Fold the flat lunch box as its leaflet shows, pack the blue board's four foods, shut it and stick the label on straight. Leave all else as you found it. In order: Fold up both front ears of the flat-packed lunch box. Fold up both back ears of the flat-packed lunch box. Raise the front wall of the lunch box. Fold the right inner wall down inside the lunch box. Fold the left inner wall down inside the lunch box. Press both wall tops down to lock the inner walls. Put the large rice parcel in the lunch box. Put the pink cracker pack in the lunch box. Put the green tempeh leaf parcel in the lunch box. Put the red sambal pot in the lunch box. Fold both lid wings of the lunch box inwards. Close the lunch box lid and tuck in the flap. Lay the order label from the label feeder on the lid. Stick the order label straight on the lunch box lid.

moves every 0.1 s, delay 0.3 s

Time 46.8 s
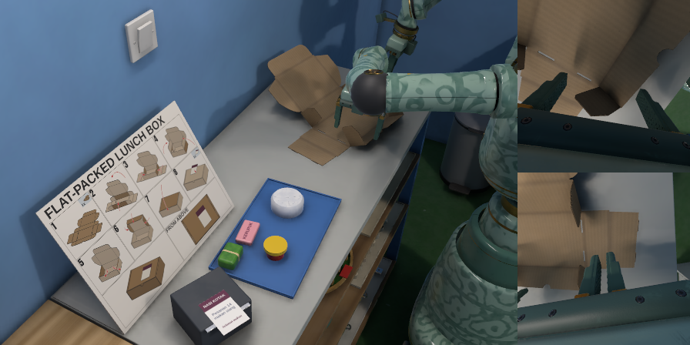C539 R597716628481598499549510587004e664650669 L567729574494600504591507460103e560655503

R515510523497500496500 L497499494515500491500
R508506512 L498499496510500494500
R503502505500500499500
hold
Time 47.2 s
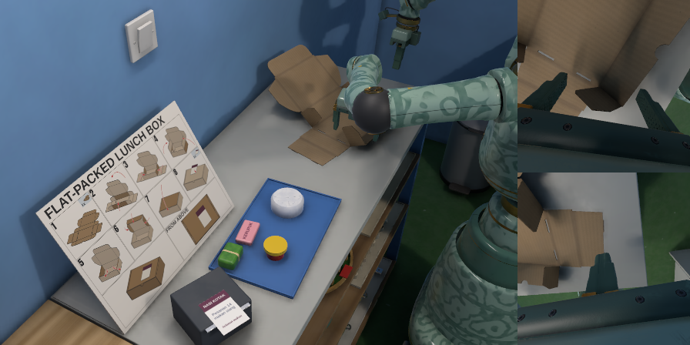C539 R607721644491599487549516585000e680653674 L566729572505597523592504461103e560660489

hold
hold
hold
hold
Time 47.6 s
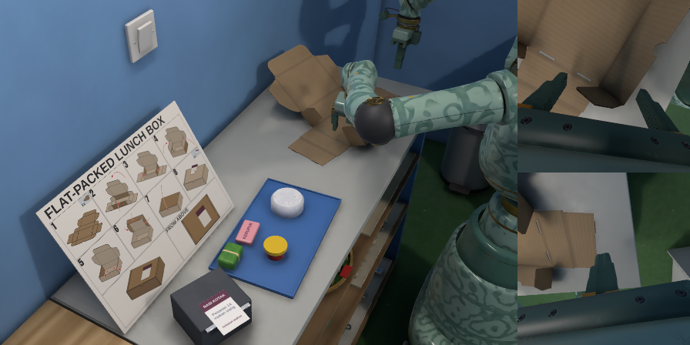C539 R608722646492599487549516585000e681654675 L566729572507596527592504461103e561660486

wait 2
L498480498500500500503
R498499498500500500510 L496462497500499500495
R488493490500500500509 L492460500500493500500
R478487482500500500516 L489472504501485500485
R471486478501501501500 L484486510502476500500
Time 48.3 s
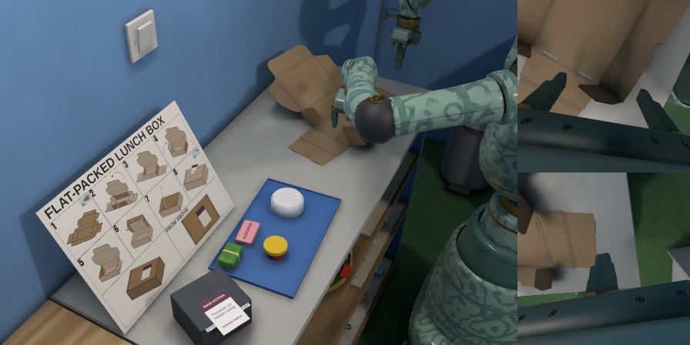C539 R608722646492599487550516585000e681654675 L565724571507596527592504461103e560659486

R470489478503502502508 L481497513502469500485
R469493478509506505500 L480501516503466500500
R468497478515510509505 L480501516503466500485e499494515
R468501477517511511500 L480502515503467500500
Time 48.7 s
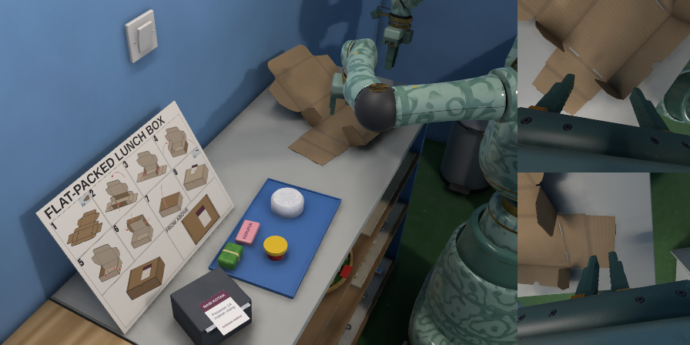C539 R598717638491599488550515585022e672652672 L560714574500596530599504486069e560652485

R468501477517511511503 L479501516503466500485
R473502481514509509500 L479502516503466500500
R480501487511507507500 L480501516503467501492
R491500494506504504500 L485501513503473501500
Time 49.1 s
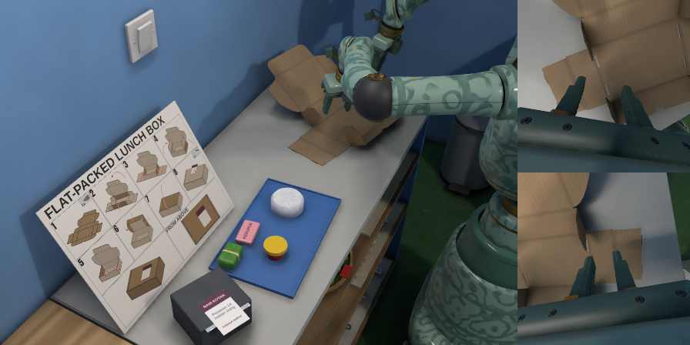C539 R584717628478597513561504579030e653649663 L550715581485594530592502540038e559650494

L489500510502480500500
L494499504501489500500
R500500499 L498499501
R500500499
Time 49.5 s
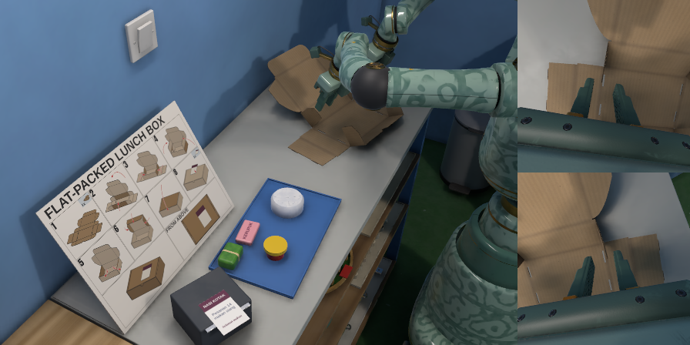C539 R578717624473593524566500575030e646648658 L544716587474593525571500571030e560649501

hold
hold
hold
R501500500
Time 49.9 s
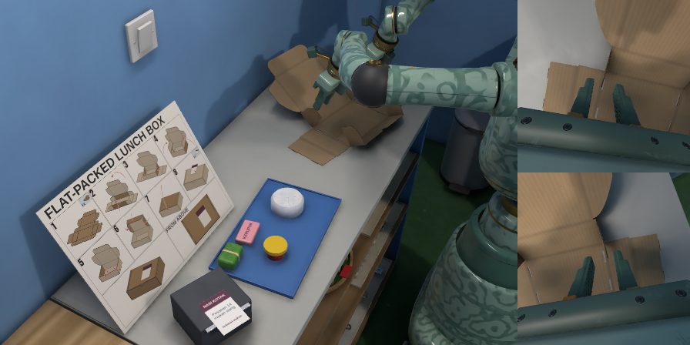C539 R578717624473593524566500575030e646648658 L543716587473593524566500575030e560649503

L502500499
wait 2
L500499500
hold
R499505502 L499504502
R496514504 L496514505
R493522505 L493522507
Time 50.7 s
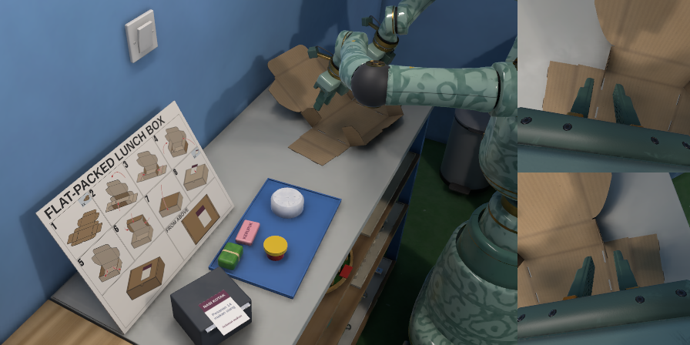C539 R578717624473593524566500575030e647649658 L543716587473593524566500575030e560649503

R491524506 L492524507499500500500
R492521505 L494521507
R495516504 L495516505
R496509502500500500486 L498509504500500500486
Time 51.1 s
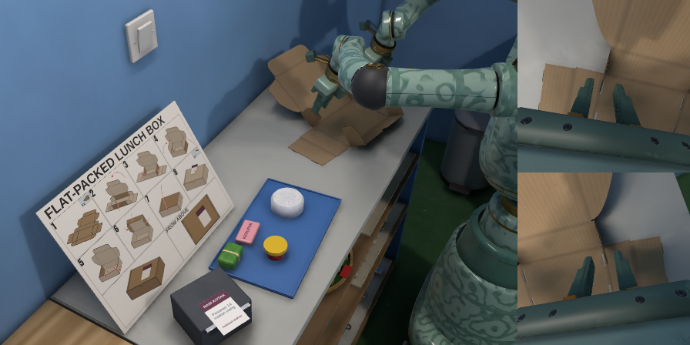C539 R576724626473593524566500575030e646654657 L541722589473593524566500575030e561654507

L500503502
R499500499 L501500501
hold
R500499499500500500484 L501499500500500500484
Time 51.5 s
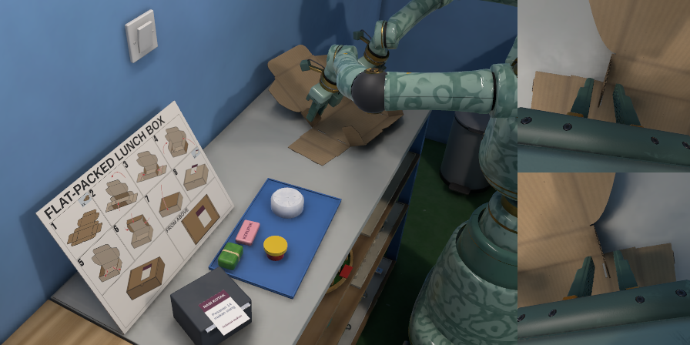C539 R573730628474593524566500575016e645657656 L539728592473594523566500575016e562657510

hold
R501500501500500500500
R501500501 L499500499
R501500501500500500500
